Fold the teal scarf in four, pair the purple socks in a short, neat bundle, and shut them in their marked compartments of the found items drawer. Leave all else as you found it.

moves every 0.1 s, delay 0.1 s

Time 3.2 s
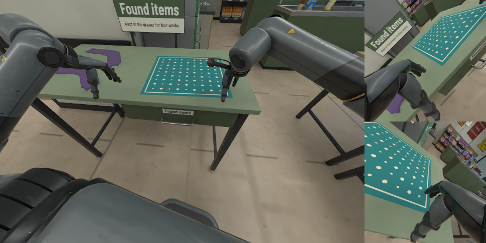C550 R544578361500600501532499595096t517487622i529606624m506607625r482607621e602542276 L422570354500600500468500405096t517513622i529394623m506393625r482393621e377570265 E519550

hold
R500499500 L500499500
R500495500e500495500 L500495500e500495500
R500490500e500490500 L500490500e500490500
R500485499e500485500 L500486499e500485500
R500482499e500483500 L500482499e500483500
R500478500e500480500 L500477500e500480502
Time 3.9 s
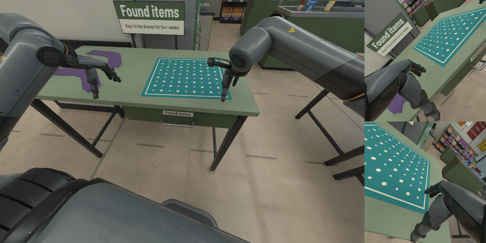C550 R544578361500600501532499595096t517487622i529606624m506607625r482607621e602541276 L422570354501600500468500405096t517513622i529394623m506393625r482393621e377569265 E519550

R500477500e500479500 L500476500e500479502
R500477500e500479500 L500478500e500479501
R500479500e500480500 L500480500e500479500
R500481500e500480500 L500480500e500480500
R500481500e500480500 L500480500e500480500
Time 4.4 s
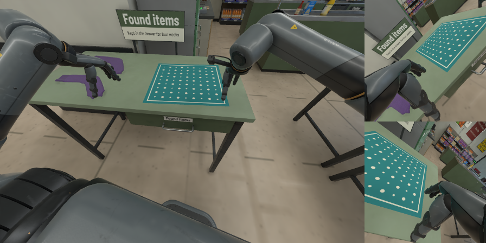C550 R544576361500600501532499595096t517487622i529606624m506607625r482607621e602541277 L422569354501600500468500405096t517513622i529394623m506393625r482393621e377569265 E519550

R500479500e500480500 L500479500e500480500
R500478500e500479500 L500478500e500479500
R501478499e500478500 L500478499e500479500
R500480499e500480500 L500480499e500480500
R500481500e500481500 L500481500e500481500
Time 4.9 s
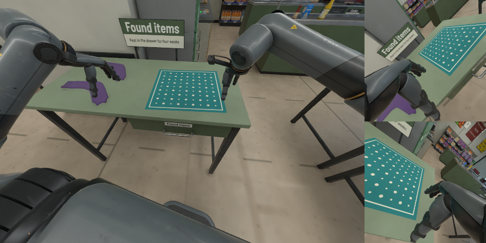C550 R544576361500600501532499595096t517487622i529606624m506607625r482607621e602541276 L422568354501600500468500405096t517513622i529394623m506393625r482393621e377569265 E519550

R500482500e500481500 L500481500e500481500
R500482500e500481500 L500482500e500481500
R500482500e500482500 L501482500e500482500
R500482500e500482500 L500482500e500482500
R500482500e500482500 L500482500e500482499
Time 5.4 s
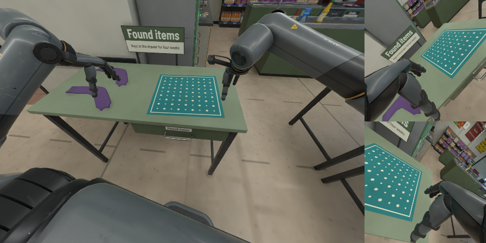C550 R544576361500600501532499595096t517487622i529606624m506607625r482607621e602541276 L422568354501600500468500405096t517513622i529394623m506393625r482393621e377569265 E519550

R500479500e500480500 L500480500e500480500
R500481500e500481500 L500481500e500480500
R501482500e500481500 L500481499e500481499
R501480499e500480500 L500480499e500480500
R500480499e500481500 L500481500e500481500
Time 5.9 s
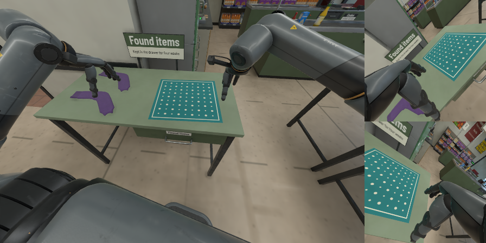C550 R544577361500600501532499595096t517487622i529606624m506607625r482607621e602541277 L422569354501600500468500405096t517513622i529394623m506393625r482393621e377569265 E519550

R500481500e500481500 L500481500e500481500
R500482500e500481500 L500481500e500481500
R500482500e500482500 L500482500e500482500
R500485500e500484500 L500485500e500484499
R500489500e500486500 L500489500e500486497
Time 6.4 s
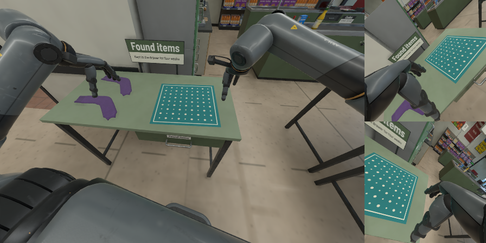C550 R545576361500600501532499595096t517487622i529606624m506607625r482607621e602541276 L422569354501600500468500405096t517513622i529394623m506393625r482393621e377569265 E519550

R500495500e500491500 L501495500
Re501497499 L501498500
R500499500
L500499500
hold
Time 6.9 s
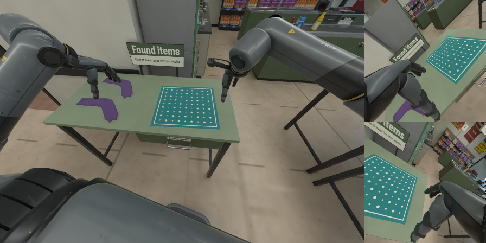C550 R545578361500600501532499595096t517487622i529606624m506607625r482607621e602541276 L422570354500600500468500405096t517513622i529394623m506393625r482393621e377569264 E519550

hold
B500500504
B501500514
B503500530
R498500500 L498500500 B504500547
R497500501 L497501500 B505500559
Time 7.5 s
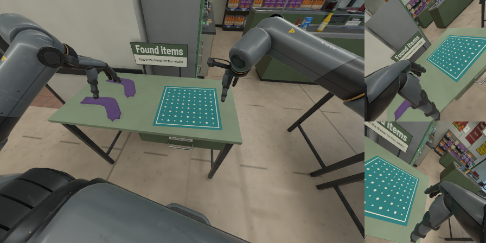C550 R544578361500600501532499595096t517487622i529606624m506607625r482607621e602541277 L422570354500600500468500405096t517513622i529394623m506393625r482393621e377569265 E519550

B506500566
R498499500 L498500499 B506500570
B506500571
B506500568
B505500561
